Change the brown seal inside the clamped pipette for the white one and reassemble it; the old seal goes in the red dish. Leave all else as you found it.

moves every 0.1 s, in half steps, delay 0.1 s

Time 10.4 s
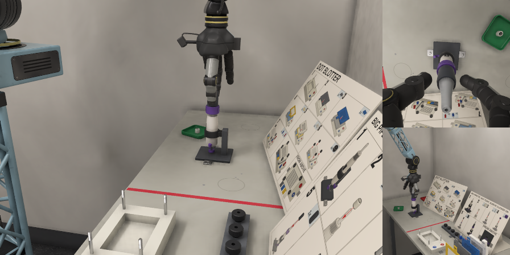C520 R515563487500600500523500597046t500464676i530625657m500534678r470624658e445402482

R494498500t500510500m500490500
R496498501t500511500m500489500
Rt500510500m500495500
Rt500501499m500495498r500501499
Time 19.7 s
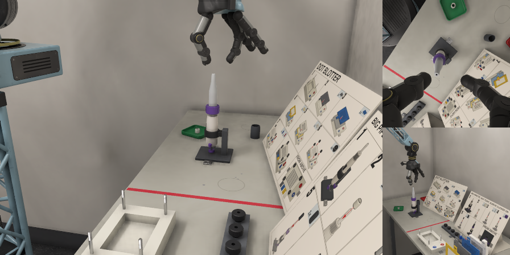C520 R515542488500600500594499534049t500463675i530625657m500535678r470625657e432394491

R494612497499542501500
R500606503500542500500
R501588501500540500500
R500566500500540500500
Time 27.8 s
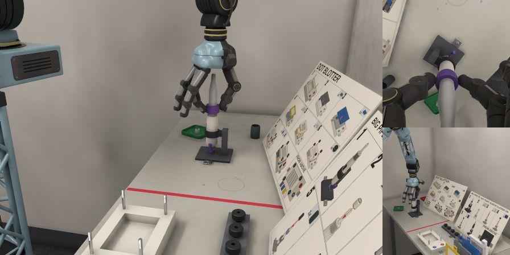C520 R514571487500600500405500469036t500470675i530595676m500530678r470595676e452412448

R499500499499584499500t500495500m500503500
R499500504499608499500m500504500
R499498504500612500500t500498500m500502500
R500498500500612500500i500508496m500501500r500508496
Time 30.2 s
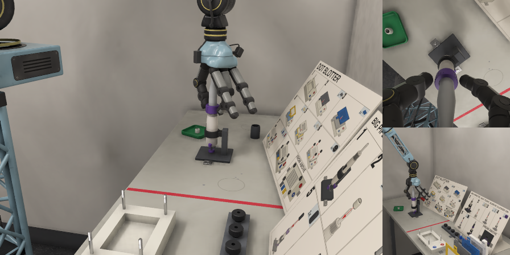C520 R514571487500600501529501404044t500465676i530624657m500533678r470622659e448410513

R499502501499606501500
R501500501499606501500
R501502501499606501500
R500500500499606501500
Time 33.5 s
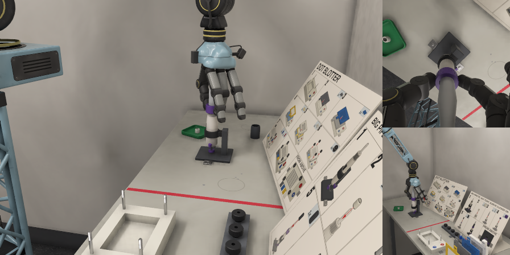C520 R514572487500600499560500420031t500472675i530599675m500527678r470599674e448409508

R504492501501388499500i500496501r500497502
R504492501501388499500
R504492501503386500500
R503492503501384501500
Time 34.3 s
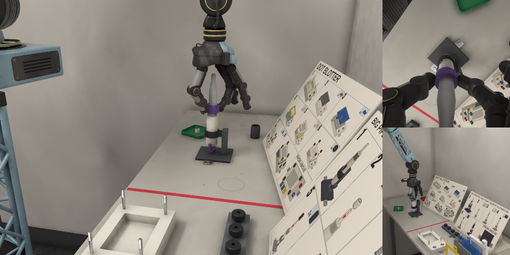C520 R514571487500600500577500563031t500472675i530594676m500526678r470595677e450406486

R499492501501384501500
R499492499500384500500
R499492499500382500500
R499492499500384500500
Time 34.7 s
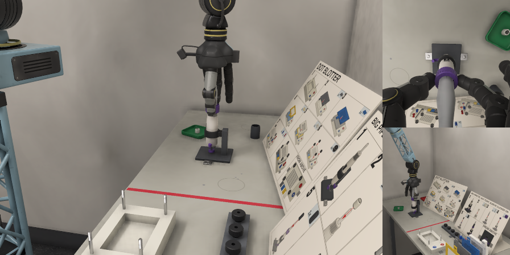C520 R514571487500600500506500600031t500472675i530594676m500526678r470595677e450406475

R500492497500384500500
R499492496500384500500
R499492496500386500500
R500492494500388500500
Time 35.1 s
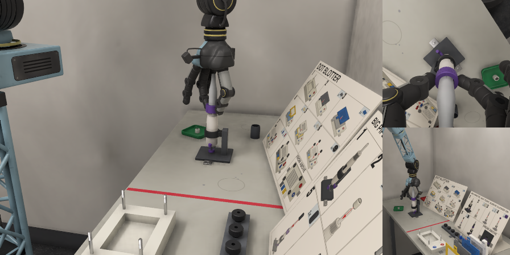C520 R514571488500600500424500565031t500472675i530594676m500527678r470595677e451408464

R500492494500390500500
R500492494500390500500
R501492493500390500500
R501492493499406499500
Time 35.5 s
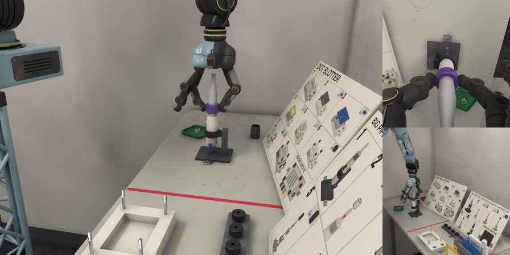C520 R514571488500600500400500503031t500472675i530594676m500527678r470595677e452411452

R501492493499446499500
hold
R503492492500498500500
hold
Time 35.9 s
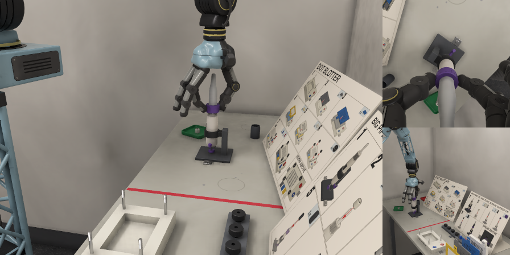C520 R514571488500600500405500468031t500472675i530594676m500527678r470595677e452412449

hold
R503494492t500523491m500463483
Rt500510497m500483495
Rt500499500m500500501
Rm500500499
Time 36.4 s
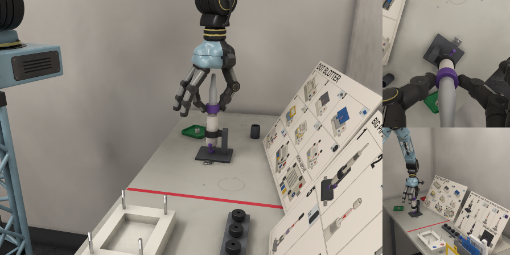C520 R514571488500600500405500468034t500472675i530594676m500528679r470595677e452412449

Rt500499500m500500499
R499500499500510500500t500499500m500499499
R499502501500546500500t500497500i500504498m500501500r500504498
R499502501500584500500t500495500m500504500
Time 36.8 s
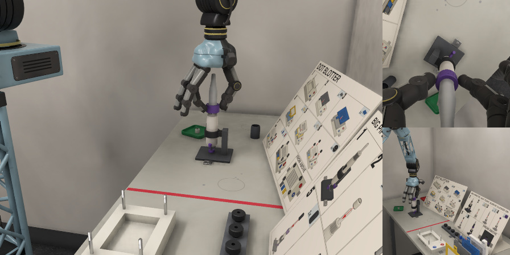C520 R514571487500600500402500480037t500470675i530595676m500530679r470596676e451411450

R499500501500608500500m500504499
R499498501500612500500t500498500
R499500501500612500500i500509496m500501500r500509495
R499500501500612500500i500517491m500499500r500516490
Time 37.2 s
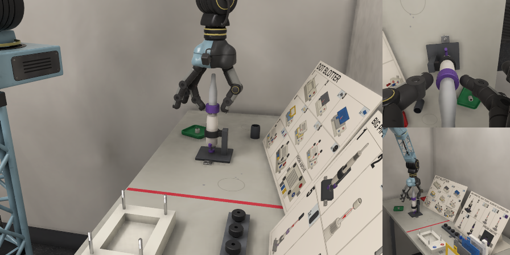C520 R514571487500600501415500553044t500466676i530600673m500534678r470601674e450408461

R499500501499612501500i500516491m500499500r500516490
R500498500499614501500t500499500i500514490r500516489
R500498500500616500500i500511491r500511491
R499500501499616499500i500508493r500507494
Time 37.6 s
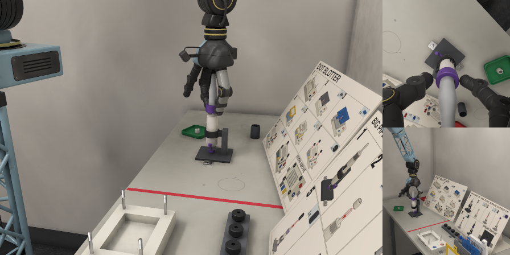C520 R514571487500600501490499600044t500465676i530621660m500533678r470621660e450406472

R499500501500616500500i500505496
R500500503499616501500i500503498r500502498
R500500500499616501500
R499500501500616500500r500501499
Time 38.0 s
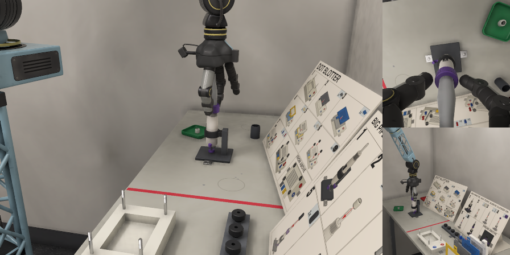C520 R514571487500600500558500581044t500465676i530625657m500533678r470624657e449406483

R499500501500616500500
R500498500500616500500
R501500501499616501500
R499500501499616501500
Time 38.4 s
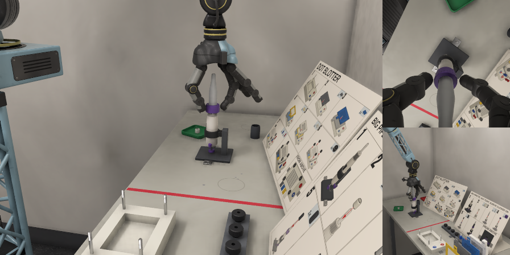C520 R514571487500600501599500512044t500465676i530625657m500533678r470625657e449406494

R499500501499614501500
R499500501500612500500
R501500501500612500500
R499500501499612501500
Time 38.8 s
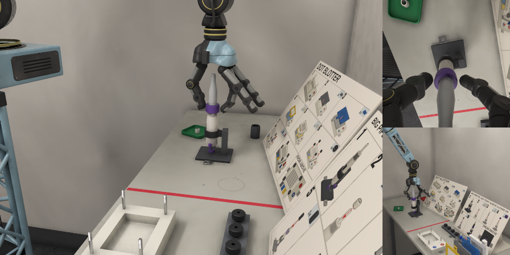C520 R514571487500600501571500429044t500465676i530625657m500533678r470625657e448408505

R499500501499610501500
R500500503499610501500
R500500500499610501500
R500500500499608501500
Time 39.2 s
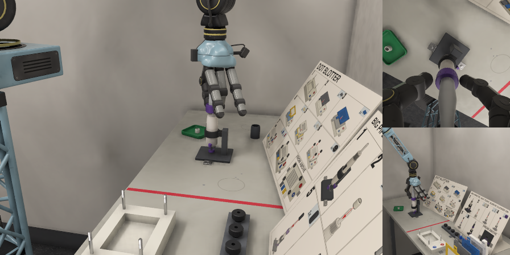C520 R514571487500600500510500401044t500465676i530625657m500533678r470625657e448411517

R500500500499606499500
R500500500499604499500
R499502501499604501500
R500502503500604503500e501534564
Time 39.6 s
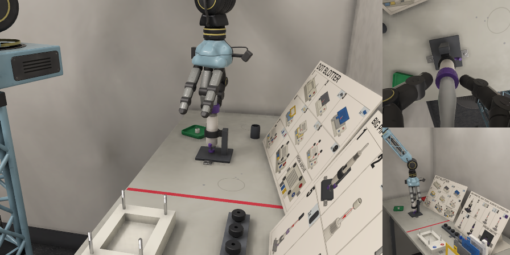C520 R514571487500600500440500420044t500465676i530625657m500533678r470625657e447416528

R501502501499602501500
R500500500500600500500
R500500500500598500500
R500500500500584500500
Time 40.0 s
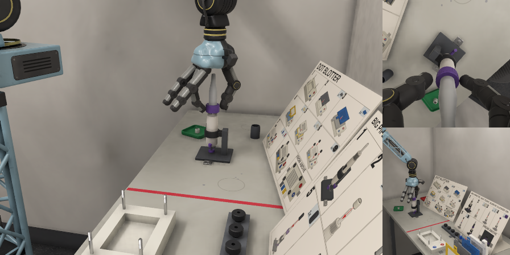C520 R514570487500600500402500479044t500465676i530625657m500533678r470625657e447423539

R500500500499548501500
hold
hold
hold
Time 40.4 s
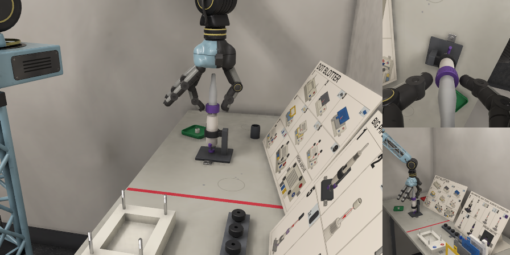C520 R514570487500600500400500501044t500465676i530625657m500533678r470625657e447425542

R499502501m500499500
Rt500504500m500496500
R500502500t500507500m500492500
R500502500500494500500t500510500m500494500
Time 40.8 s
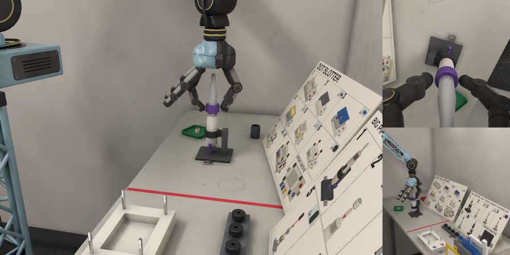C520 R514571487500600500400500500036t500469676i530625657m500529678r470625657e447425542

R500500500500462500500t500506498i500499501m500490497r500498502
R500500500501426499500t500513495i500496504m500476491r500494505
R500500497501406499500t500523490i500492507m500462482r500493506
R501498499501400499500t500525490i500491507m500459481r500492506
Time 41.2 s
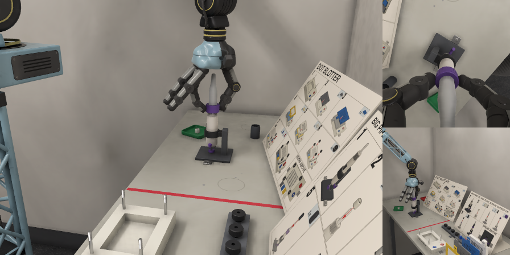C520 R514571487500600500409500459032t500472675i530621660m500527677r470620661e447421536

R501498499499398499500t500526490i500492507m500459481r500492506
R503496497500398497500i500492506r500492506
R504496499501398499500i500492505r500492505
R504496499501396499500i500492505r500492505
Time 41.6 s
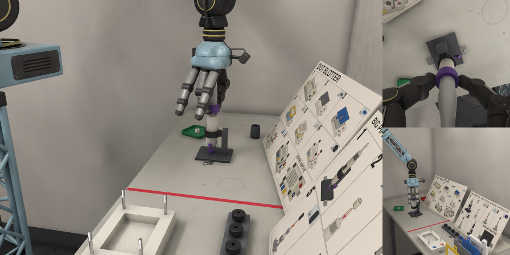C520 R514571487500600500458500409031t500473675i530610669m500527677r470610668e448415525

R504494499501394499500i500494504r500492505
R506494500501394499500i500493504r500492505
R506494500501392499500i500495503r500492504
R506494500501390499500
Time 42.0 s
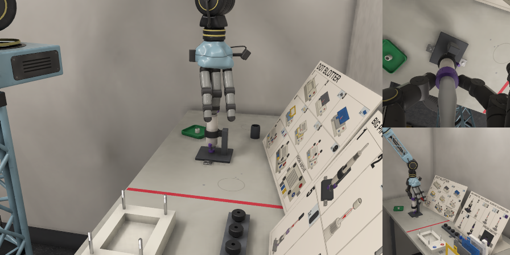C520 R513571487499600500531500405031t500472675i530602674m500527677r470600674e448410514

R507494501501390499500i500498501r500495502
R507494501501388499500
R506492503501388499500
R504492504501388499500
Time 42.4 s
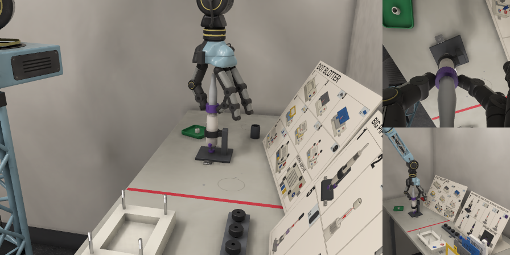C520 R514571486500600499589500454031t500472675i530600675m500526677r470596676e449407503

R504494504501388499500
R504492504501388499500
R501492504503388500500
R501494504501388501500
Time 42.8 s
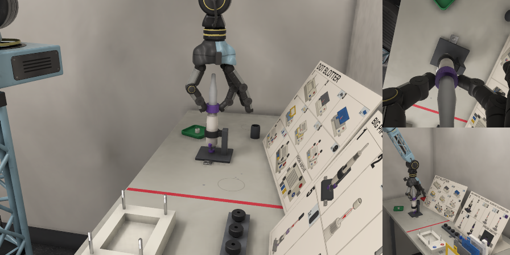C520 R514571486500600500595500530031t500472675i530600675m500526677r470596676e449406492

R500494503500388500500
R500494503500388500500
R497492503500388500500
R497494503501388501500
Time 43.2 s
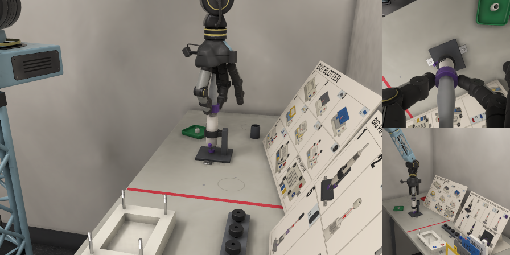C520 R515571487500600500546500589031t500472675i530600675m500526677r470596676e450405482

R497494500501388501500
R497494500501388501500
R496494499500388500500
R496492499500388500500
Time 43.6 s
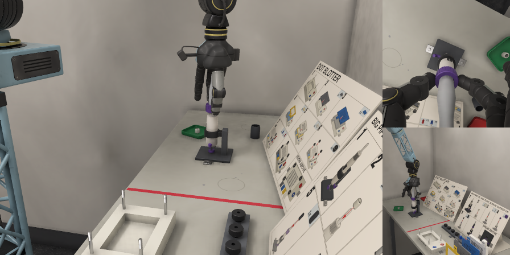C520 R515571487500600500469500595031t500472675i530600675m500527678r470596676e450406471

R496494496500388500500
R497494494500388500500
R497492494500388500500
R499494493500388500500
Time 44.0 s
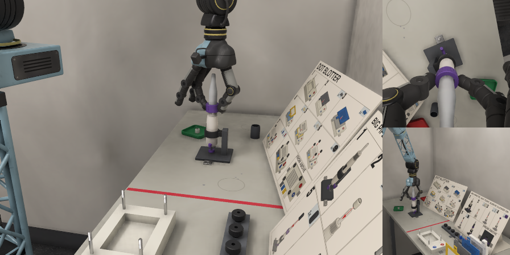C520 R514570487500600500411500545031t500472675i530600675m500527678r470596676e450408461

R499498496499398501500
R500502494499436501500
hold
R500502494500496500500
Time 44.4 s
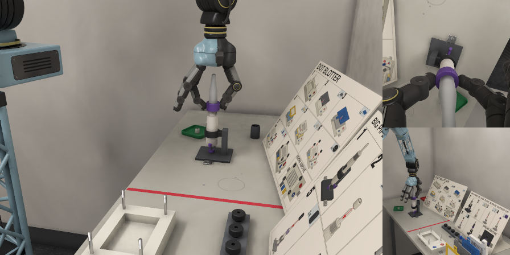C520 R514570488500600500400500498031t500472675i530600675m500527678r470596676e451410454

hold
R500502494500502500500
hold
R499494493t500523491i500499500m500462483r500499501
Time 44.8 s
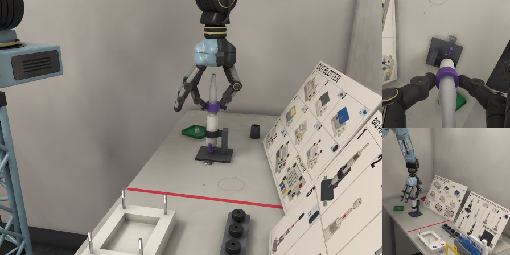C520 R514570488500600500400500498031t500472675i530600675m500527678r470596676e451410453

R499484493t500521492m500465485
R499464496500512500500t500520492i500498501m500467486
R499446496500528500500t500519493i500497501m500468487
R499422499500538500500m500469487
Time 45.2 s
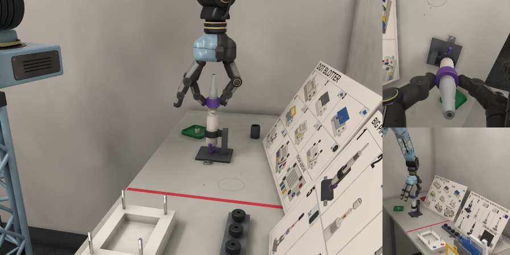C520 R514563487500600500400500506031t500472675i530598675m500527678r470595676e446406454

R497404500499542501500t500518493m500470488
R504390507499542501500i500498500
R510390518500542500500t500518494m500471489
R529412544500542500500
